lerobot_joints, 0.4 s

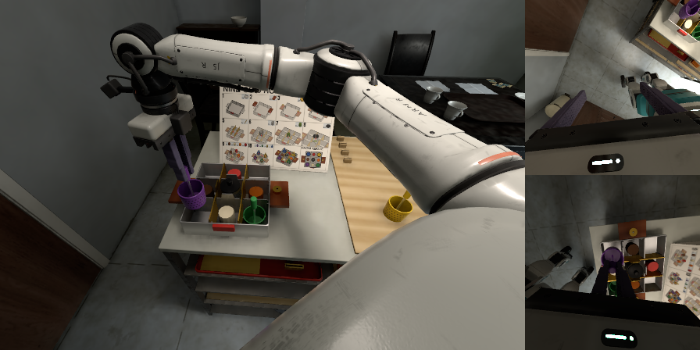R joints 93 20 -84 74 -89 97 16, 540 -99 218, 0 0 -100, 61 -79 0, 16. L joints -1 131 40 99 -40 111 -145, 301 321 497, 0 0 -100, 0 -100 0, 128. Torso joints 396. Base. Head -34 45. Camera 137 -46 568, 59 -40 -70, -57 -82 0
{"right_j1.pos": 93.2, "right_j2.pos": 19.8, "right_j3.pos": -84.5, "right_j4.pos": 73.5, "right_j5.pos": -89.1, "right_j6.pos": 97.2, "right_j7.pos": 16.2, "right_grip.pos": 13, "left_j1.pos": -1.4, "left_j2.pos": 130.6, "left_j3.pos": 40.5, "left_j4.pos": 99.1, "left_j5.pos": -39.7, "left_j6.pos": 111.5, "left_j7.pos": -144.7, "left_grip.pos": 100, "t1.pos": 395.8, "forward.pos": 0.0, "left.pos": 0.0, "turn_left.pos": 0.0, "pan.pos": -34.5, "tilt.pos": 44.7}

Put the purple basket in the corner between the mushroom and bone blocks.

{"right_j1.pos": 92.6, "right_j2.pos": 20.0, "right_j3.pos": -84.6, "right_j4.pos": 73.8, "right_j5.pos": -89.5, "right_j6.pos": 96.6, "right_j7.pos": 16.2, "right_grip.pos": 6, "left_j1.pos": -1.4, "left_j2.pos": 130.5, "left_j3.pos": 40.5, "left_j4.pos": 99.0, "left_j5.pos": -39.7, "left_j6.pos": 111.5, "left_j7.pos": -144.8, "left_grip.pos": 100, "t1.pos": 395.8, "forward.pos": 0.0, "left.pos": 0.0, "turn_left.pos": 0.0, "pan.pos": -34.4, "tilt.pos": 44.7}
